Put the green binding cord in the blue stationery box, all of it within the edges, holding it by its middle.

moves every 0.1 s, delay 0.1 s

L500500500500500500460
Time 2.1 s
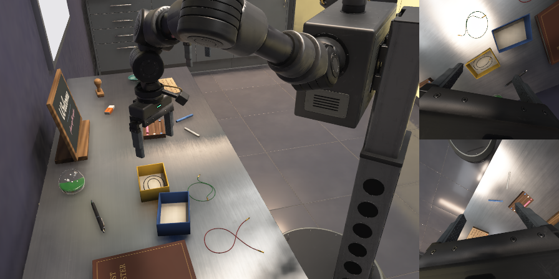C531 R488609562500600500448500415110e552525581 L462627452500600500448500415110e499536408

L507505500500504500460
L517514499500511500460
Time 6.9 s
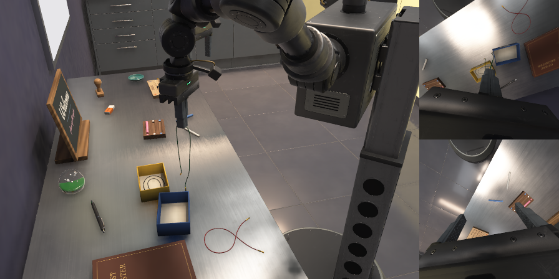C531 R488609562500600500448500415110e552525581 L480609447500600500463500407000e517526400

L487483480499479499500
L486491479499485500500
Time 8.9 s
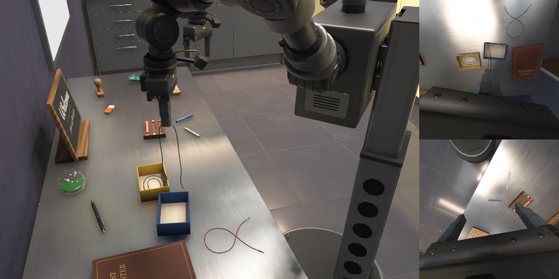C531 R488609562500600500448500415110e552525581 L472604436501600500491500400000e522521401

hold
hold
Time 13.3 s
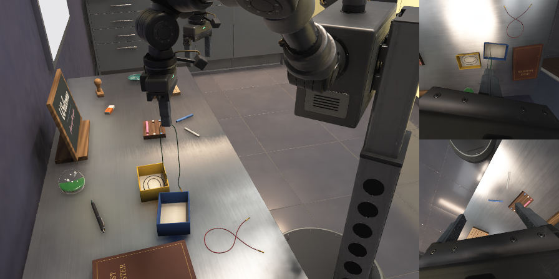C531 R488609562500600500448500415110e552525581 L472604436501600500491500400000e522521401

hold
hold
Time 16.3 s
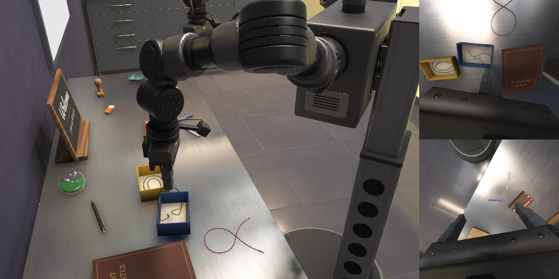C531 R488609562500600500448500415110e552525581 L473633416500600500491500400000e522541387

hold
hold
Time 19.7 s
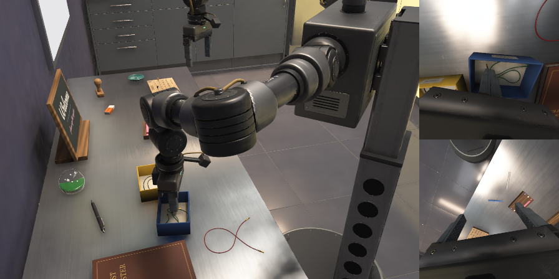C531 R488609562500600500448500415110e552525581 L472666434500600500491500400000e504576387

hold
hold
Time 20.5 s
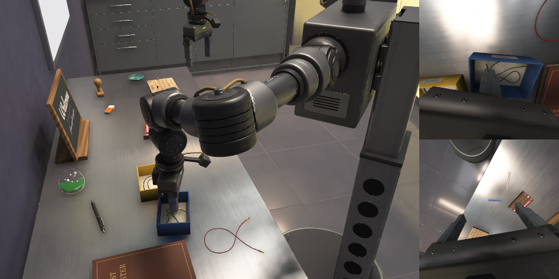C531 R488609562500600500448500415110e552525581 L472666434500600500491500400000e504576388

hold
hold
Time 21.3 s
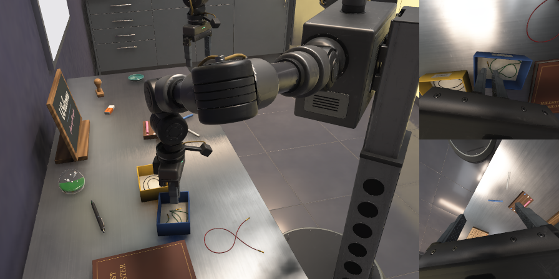C531 R488610562500600500448500415110e552525581 L474656435500600500491499400014e504563389

L527456509501500499540
L532462510500500499540
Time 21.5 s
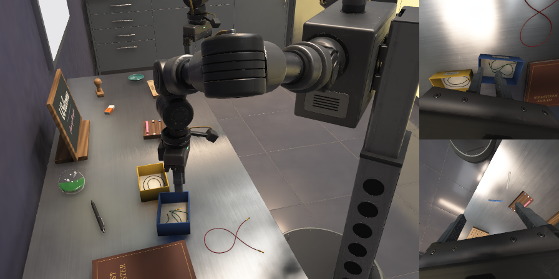C531 R488609562500600500448500415110e552525581 L479646437499600500491500400034e508553390

L532470510500500499540
L526478509500500500540
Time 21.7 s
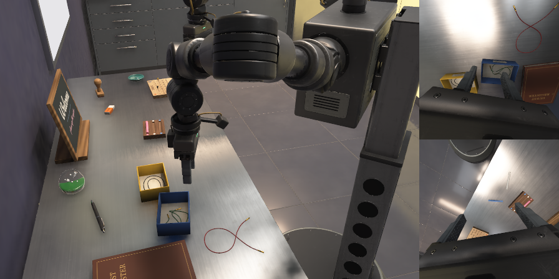C531 R488609562500600500448500415110e552525581 L485639438500600500491500400055e512546390

L518486507500500500540
L509494503500500499533
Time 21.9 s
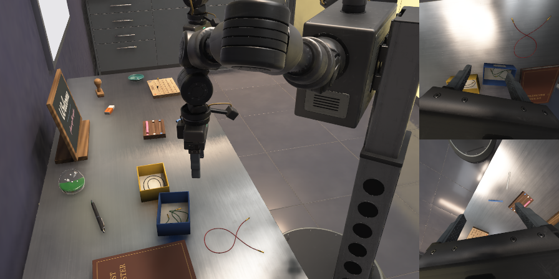C531 R488609562500600500448500415110e552525581 L490635440499600500491500400084e516542390

L503498501
hold
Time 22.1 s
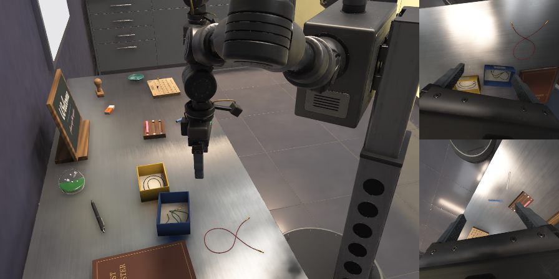C531 R488609562500600500448500415110e552525581 L492634440500600500491500400110e517540390

hold
hold
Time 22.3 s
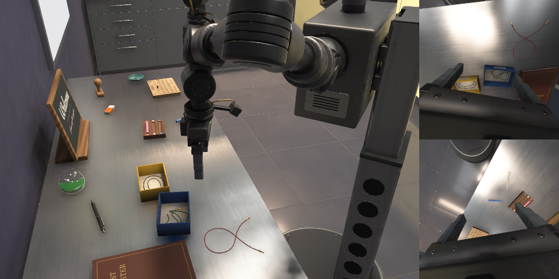C531 R488609562500600500448500415110e552525581 L491634440500600500491500400110e517540391

hold
hold
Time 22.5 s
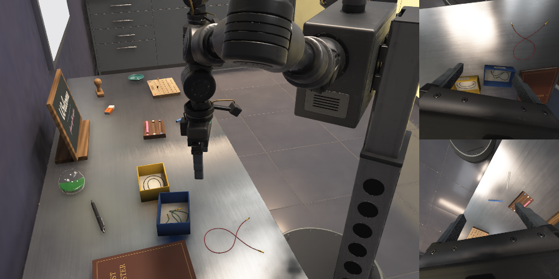C531 R488609562500600500448500415110e552525581 L491634440500600500491500400110e516540391

hold
hold
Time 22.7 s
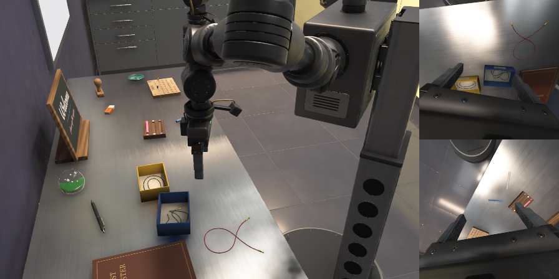C531 R488609562500600500448500415110e552525581 L491634440500600500491500400110e516540391

hold
hold
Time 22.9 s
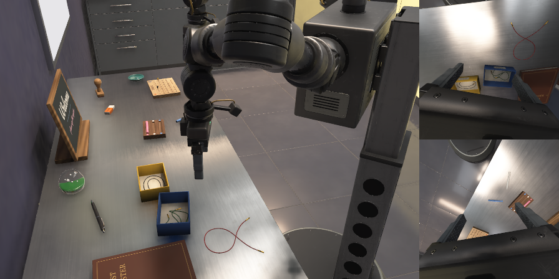C531 R488609562500600500448500415110e552525581 L491634440500600500491500400110e516540391

hold
hold
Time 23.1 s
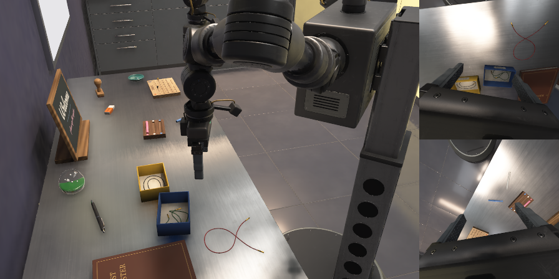C531 R488609562500600500448500415110e552525581 L491634440500600500491500400110e516540391

done
